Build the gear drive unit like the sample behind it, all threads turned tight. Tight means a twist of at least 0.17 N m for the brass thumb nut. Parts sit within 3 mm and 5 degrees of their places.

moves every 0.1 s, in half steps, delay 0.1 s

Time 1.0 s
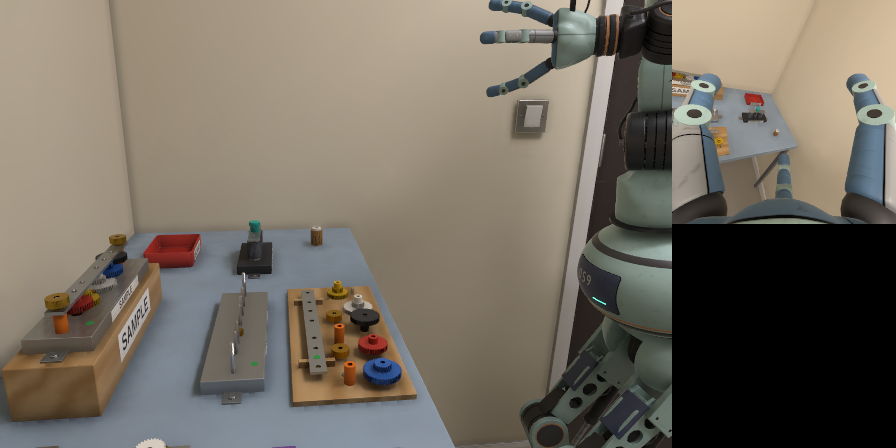C516 R565488468407507537537508592142t500418647i571541647m429541647e656437511

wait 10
B502502500
B507506500
B515513500
B522519500
B528525500
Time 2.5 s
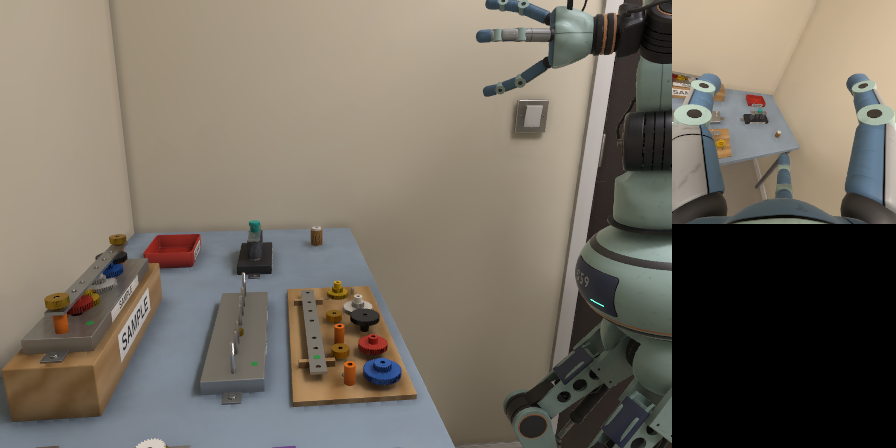C516 R561488463407507537537508593142t500418647i571541647m429541647e651437506

B533529500
B537532500
B539533500
B540534500
B540535500
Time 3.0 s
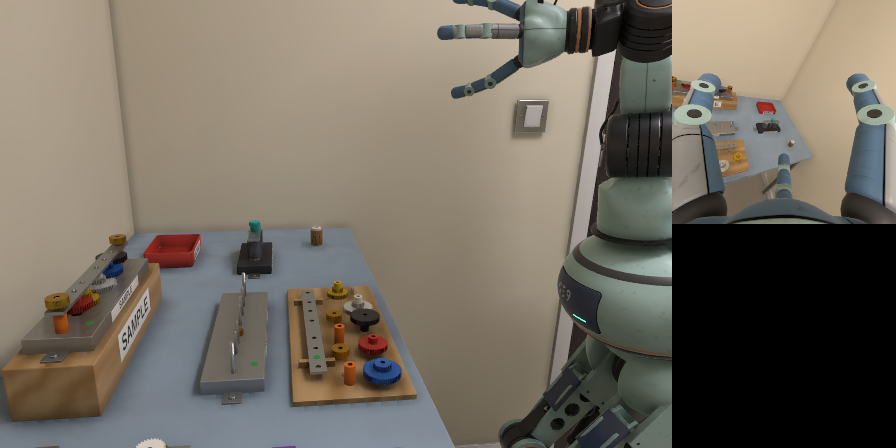C516 R541488444407507537537508592142t500418647i571541647m429541647e632437487

B537533500
B534530501
B531526501
B525521500
B518516500
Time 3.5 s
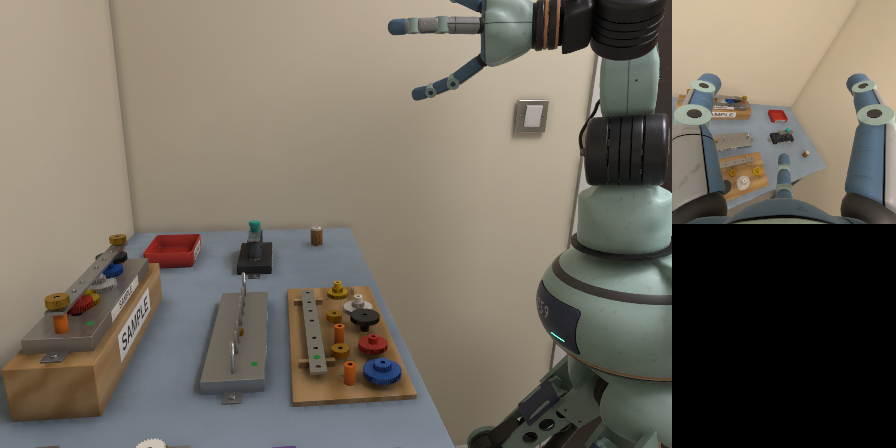C516 R524488427407507537537508593142t500418647i571541647m429541647e615437470

B511510500
hold
hold
R502500506t500501500i499500500m501500500 B500500500
R499510506496502498500t500512500i490494500m510494500
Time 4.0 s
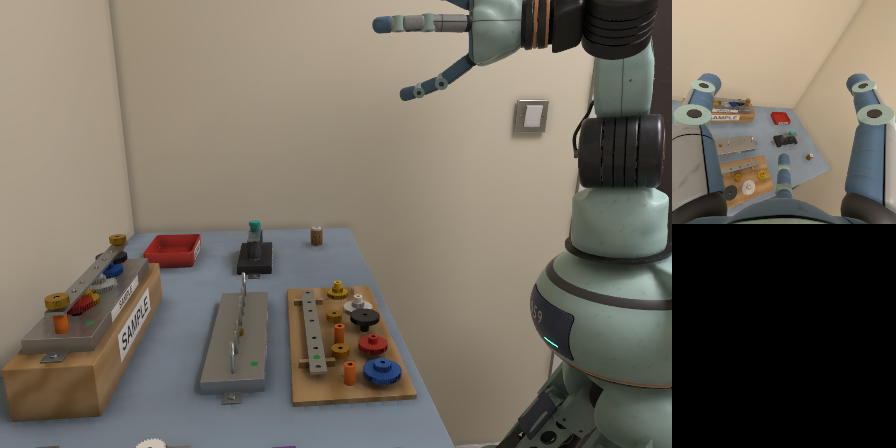C516 R522488425407507537537509592142t500419647i570540647m430540647e613437468

R495522509489506493500
R495540522480514488500t500510499i491495499m509495499
R497558538469520484500t500507499i491495499m509495499
R499578547459528481500t500506500i490495500m510495500
R503592552450536479500t500505500i490494500m510494500
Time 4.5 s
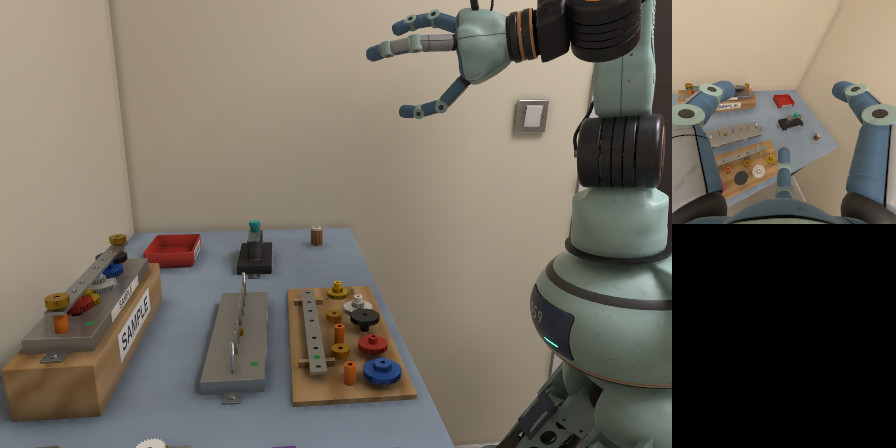C516 R521501433415526546552523582111t500435646i554532646m446532646e612437465

R509594547444542481500t500506500i489494500m511494500
R516590539443546484500t500507500i490494500m510494500
R519586533446548487500t500508500i490494500m510494500
R520578525447550491500t500509500i490494495m510494495
R519572518448552493500t500509500i490494491m510494491
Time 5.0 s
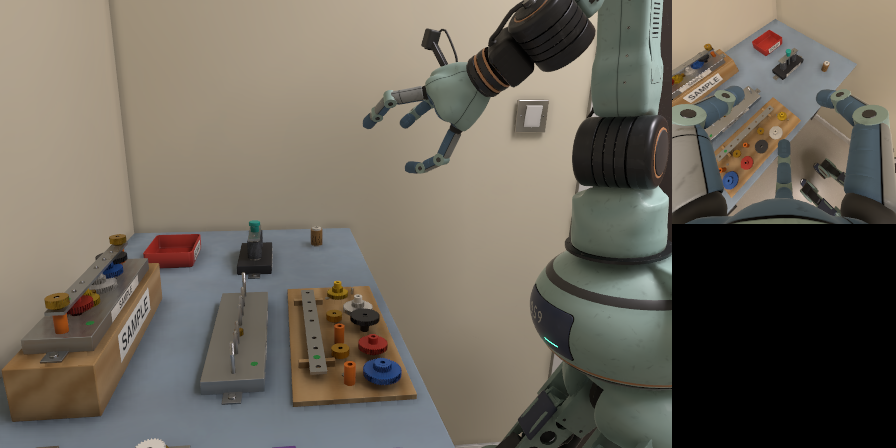C516 R526527443443562553582546534080t500446646i539522645m461522645e610437461

R519566511449554494500t500509500i488493487m512493487
R517560505452554498500t500511495i490494490m510494490
R513556500454556501500t500512492i490494495m510494495
R507550497456558502500t500512489i491495499m509495499
R502546493457558504500t500513491i495497500m505497500
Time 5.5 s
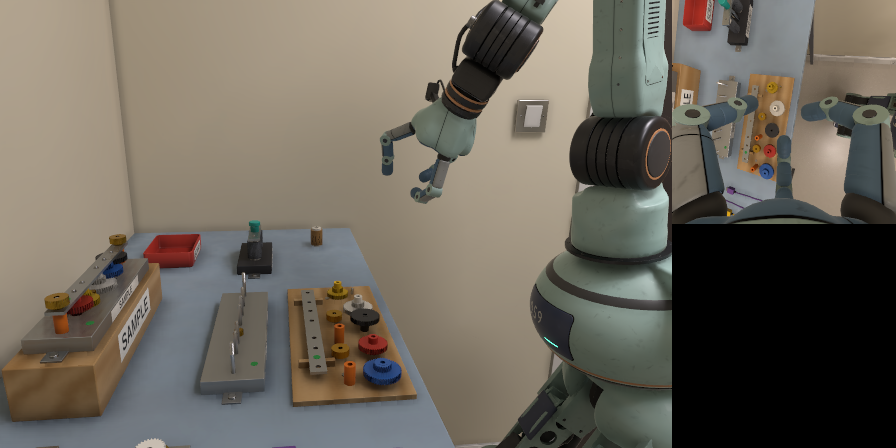C516 R530544444469585542582546467042t500464639i522513633m478513633e606437457

R497542493460560504500i496498500m504498500
R491540492461562506500t500507498
R485538491464562506500t500505499
R480534491465564505500t500505500
R472534494467564506500t500498499
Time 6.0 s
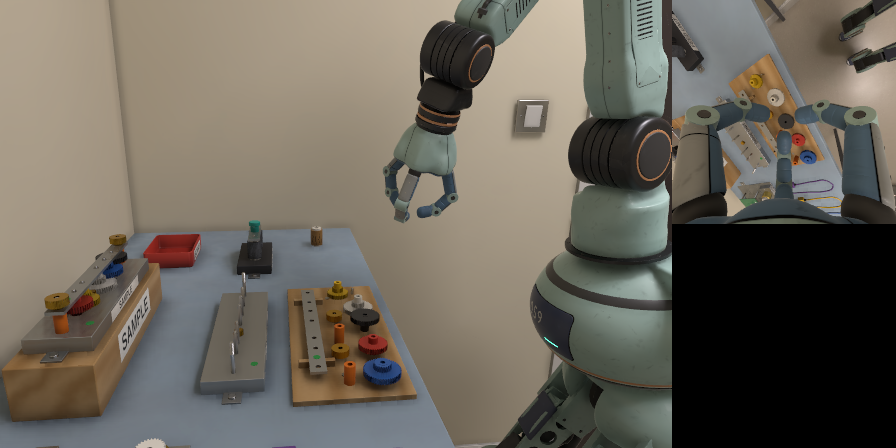C516 R527556441485597521538525411028t500477633i518511633m482511633e598438454

R466534496468566505500t500502500
R462536500471566505500
R454540504473568504500
R451552509476568502500
R449562513479564496500
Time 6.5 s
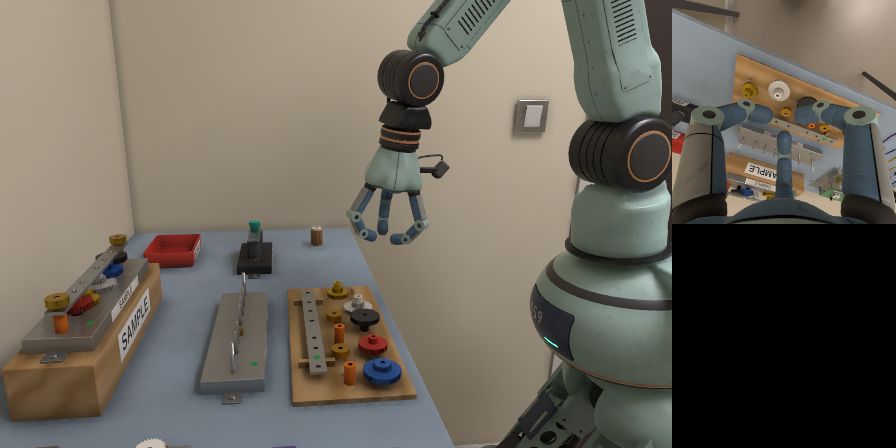C516 R515568441490599503476501403027t500478633i518511633m482511633e584443452

R457570514487550490500
R470572511493534488500
R485556504497518490500
R496534501499506493500
R500514500
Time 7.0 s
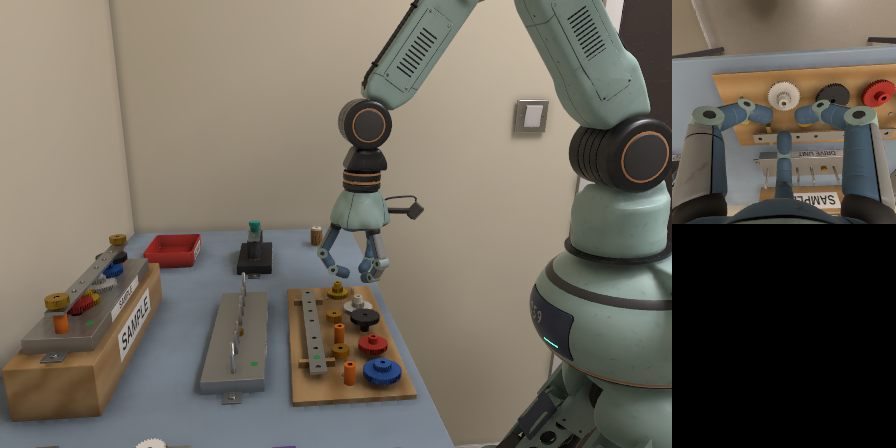C516 R510582443500600500455499411027t500478633i518511633m482511633e566453451

hold
R500500500500500500500
R500500500
R500502500
R503512500
R504526502
R503540503
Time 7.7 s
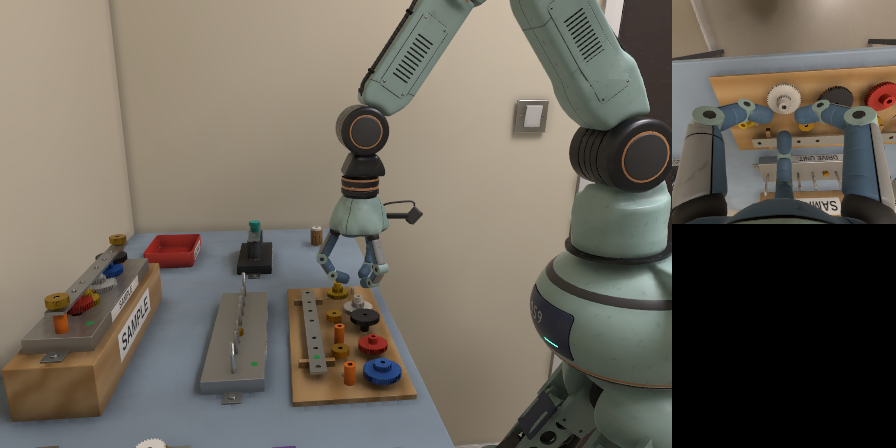C516 R510585443500600500455500411027t500478633i518511633m482511633e564454451

R501548502
R500540500
R500526500
R500512500
hold
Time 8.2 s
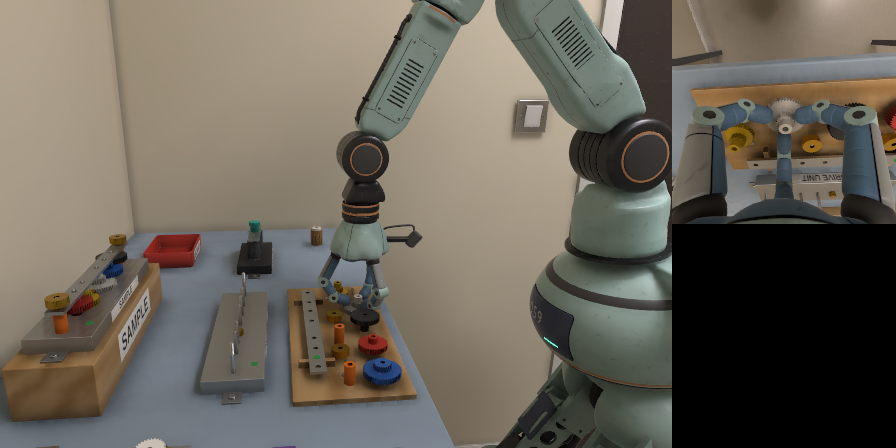C516 R511594443500600500455500411027t500478633i518511633m482511633e558459451

hold
Rt500505500i495497500m505497500
hold
Rt500505500
Rt500504500m501499500
Rt500504500i500500499
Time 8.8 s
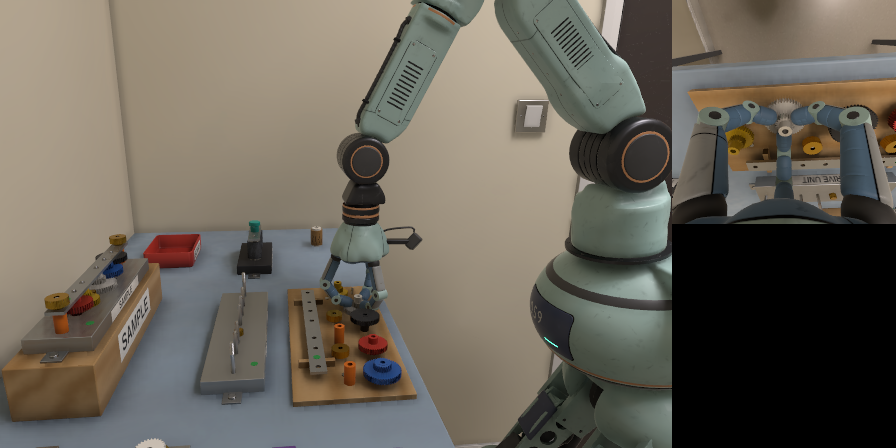C516 R511594443500600500455500411017t500484633i515508633m485508633e558459451

Rt500504499
Rt500500499i496498498m504498498
Rt500501498i493496497m506496496
Rt500503497i491495495m509495494
hold
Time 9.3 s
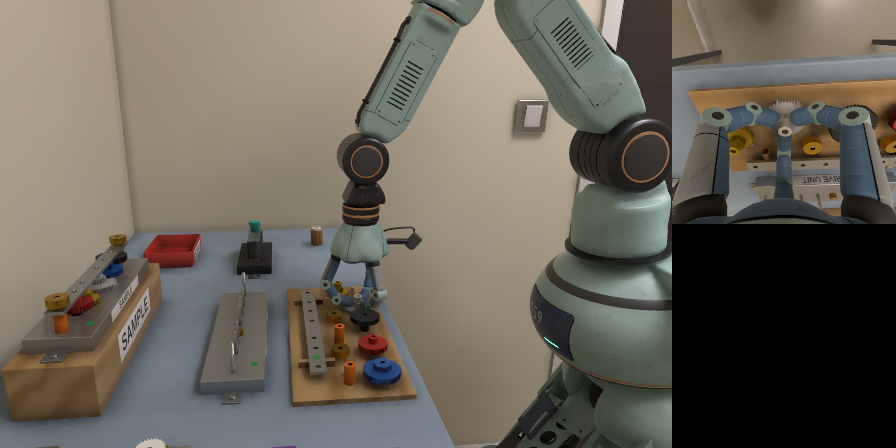C516 R511594443500600500455500411015t500485632i514507633m486507633e558459451

R500494500t500504497
R500484500m507497496
R489472496
R470462488
R446458477
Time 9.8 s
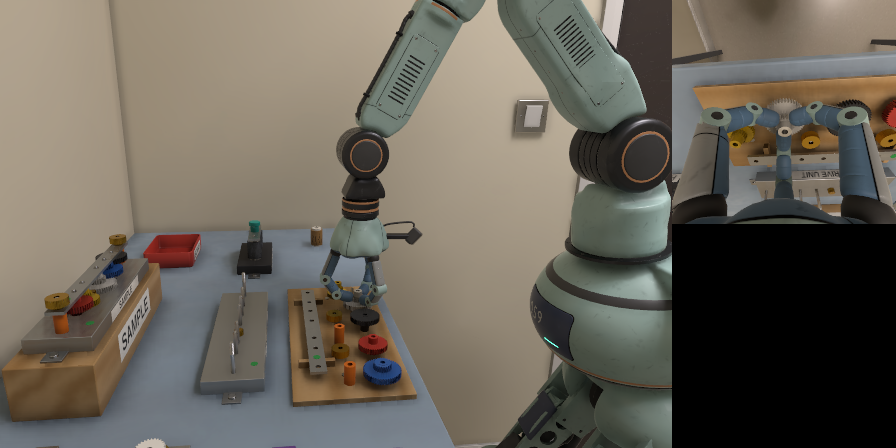C516 R509590443500600500455500411014t500486632i514507632m487507632e560457451

R422462467
R409470463
R402474461
R403478460
R403482460
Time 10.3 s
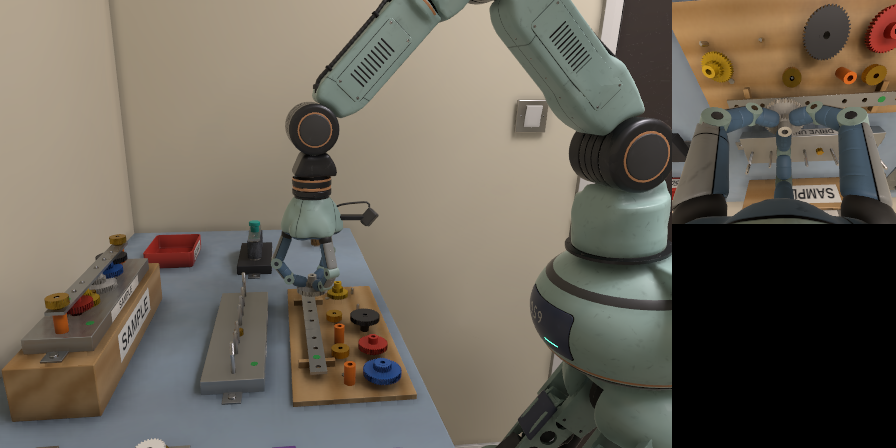C516 R486580433500600500455500411014t500486632i514507632m487507632e552465446

R409488463
R422496467
R443504477
R466510486
R482510494
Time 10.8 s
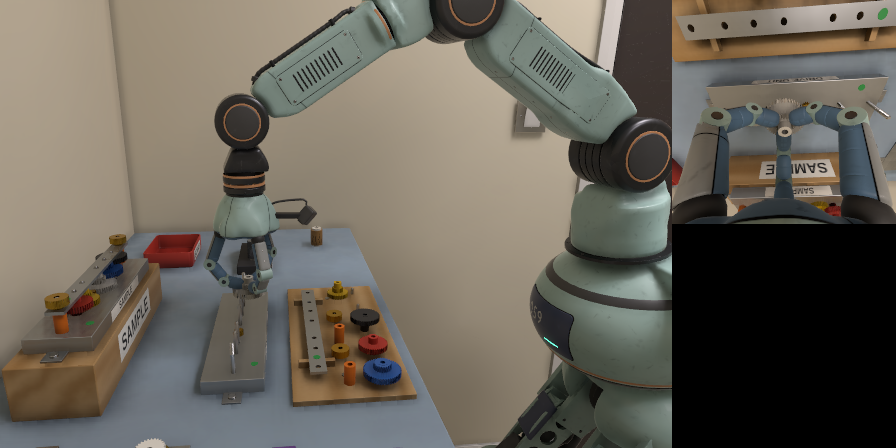C516 R466579425500600500455500411014t500486632i514507632m487507632e542479442

R493510498
R500508500
Rt500503498i492498495
hold
hold
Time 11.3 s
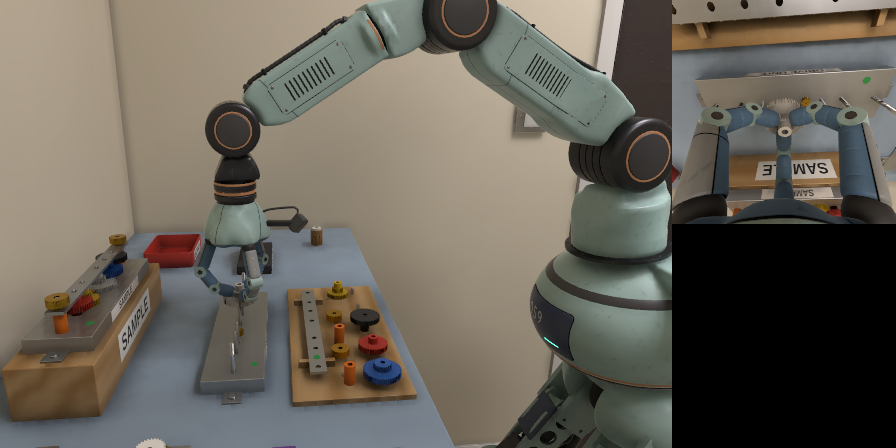C516 R465581424500600500455500411014t500485632i513507632m487507632e541480442

R497500500
hold
R497504500
R500508500
R500510500
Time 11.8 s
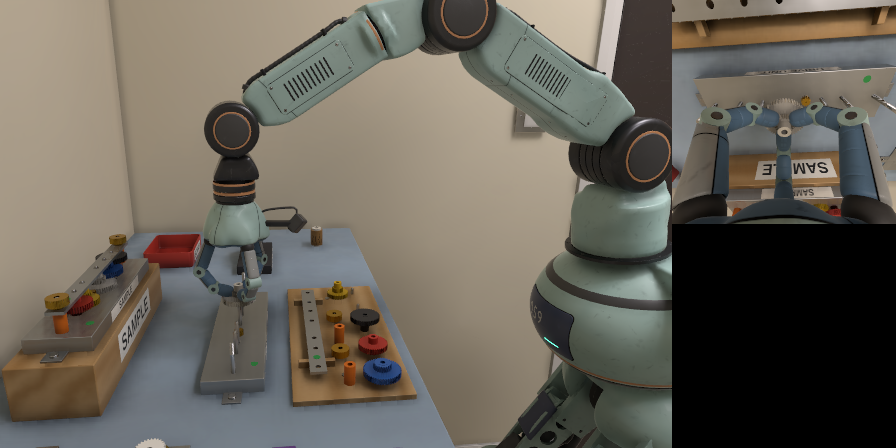C516 R464582424500600500455500411014t500485632i513508632m487507632e540481442

R500510500
R500510500
R500510500
R500512500
R500512500
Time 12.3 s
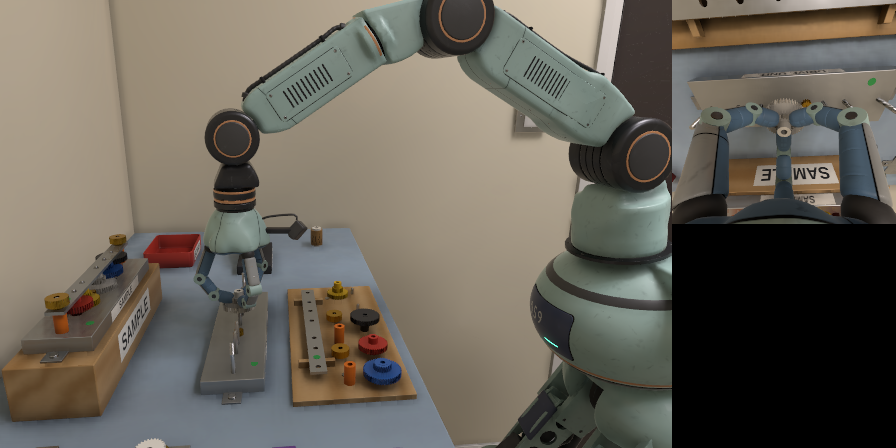C516 R464585424500600500455500411014t500485632i513508632m487507632e540482442

R500512500
R498510501
R498510501
R498510501
R501512502
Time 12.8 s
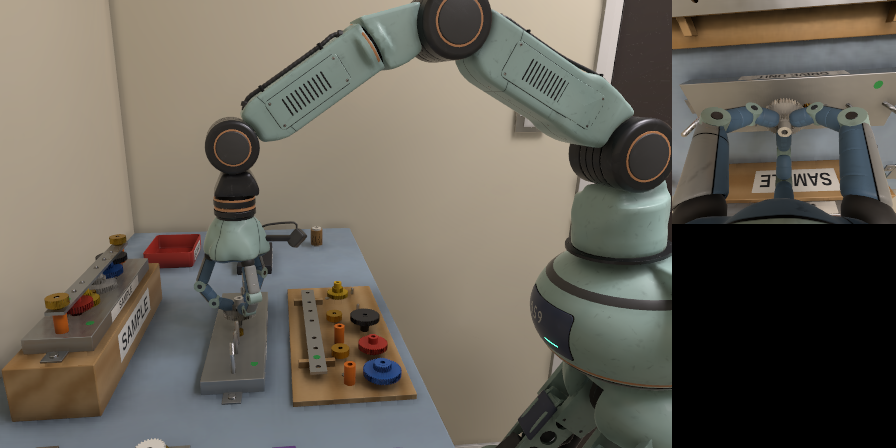C516 R464587424500600500455500411014t500486632i513508632m487507632e539483442

R501512502
R498510501
R498510501
R500510500
R500512500i493496496m507496495
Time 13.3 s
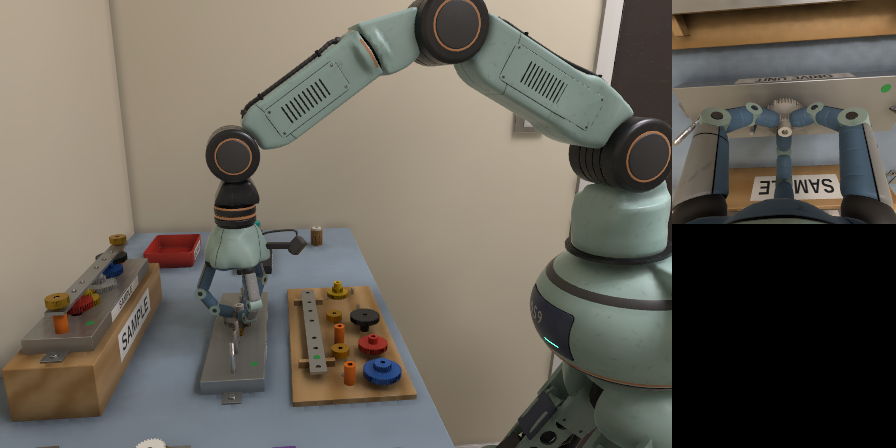C516 R464590424500600500455500411014t500486631i513508632m487508632e538485441

R498510501
hold
R500500500
hold
hold
hold
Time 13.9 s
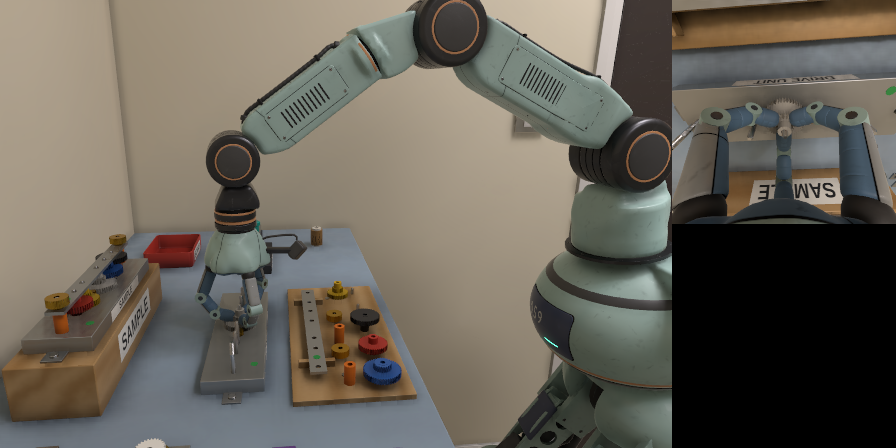C516 R464591424500600500455500411017t500484632i515507632m486508632e538485441

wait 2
Rt500503499i494498497m505497497
Rt500501500i498499499m502499499
Rt500499500i501500500m499501500
Rt500497500i503502500m497502500
Rt500495500i503502500m496502500
hold
R501500502
Rt500499500i502501500
R500498500i501501500
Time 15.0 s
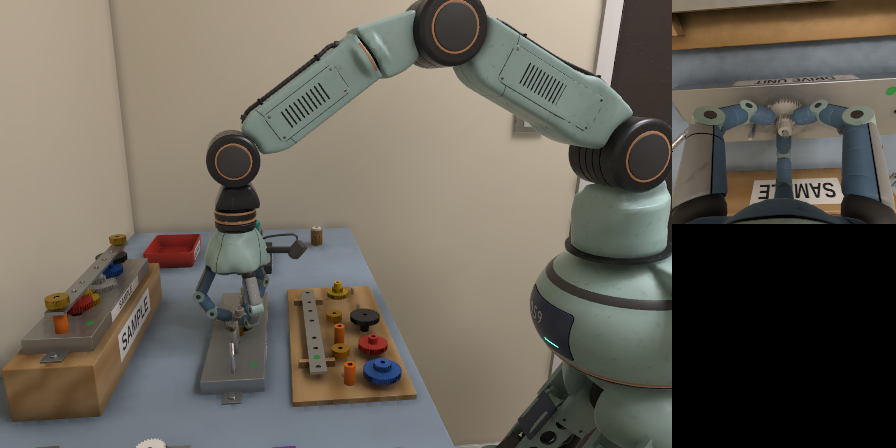C516 R464591424500600500455500411024t500480632i518509632m483510632e538485442

R500490500
R501476502500500503500
R508456507498500514500
R521440517496500527500t500499500m499501500
R552452543495502532500t500499501
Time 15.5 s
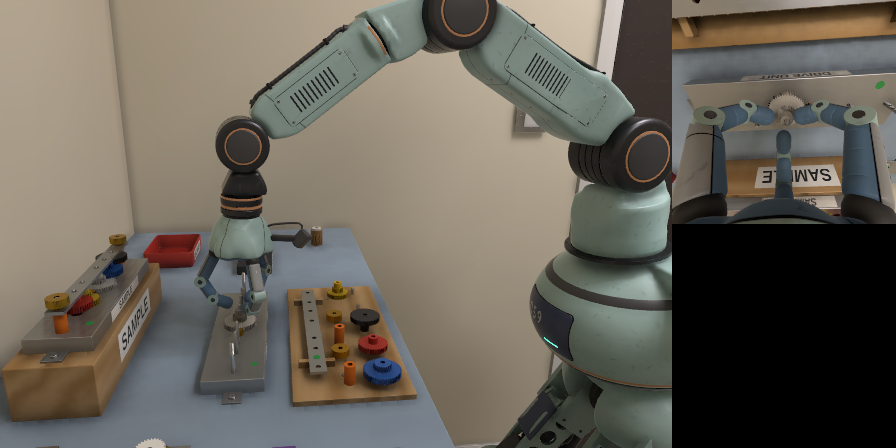C516 R466583426489599498455494411025t500480632i518510632m482510632e544474443

R579474567496504534500i500501501
R589494575497504525500
R591506578497502515500
R588514578498502501500
R585520578501504489500
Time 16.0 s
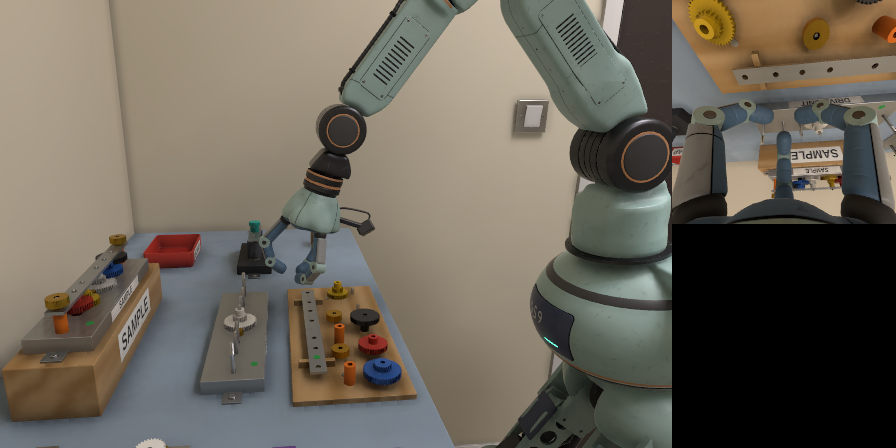C516 R488581445470595495455482413027t500479633i518511633m482511632e563455453

R573524565504504476500
R556526550504502466500
R533526532504500463500
R515522516504500466500
R505512506504502479500
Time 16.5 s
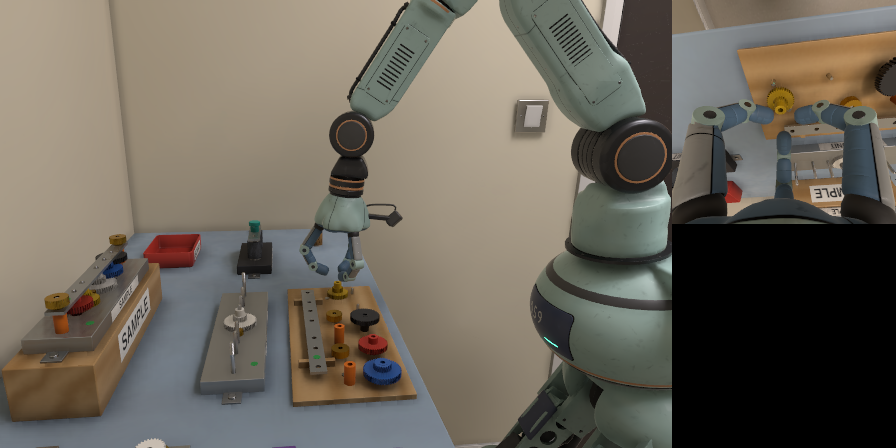C516 R502587458498600499451498413027t500479633i518511633m481511632e559457458

hold
R500500500502500499500
hold
hold
R500508500t500501500i499499499
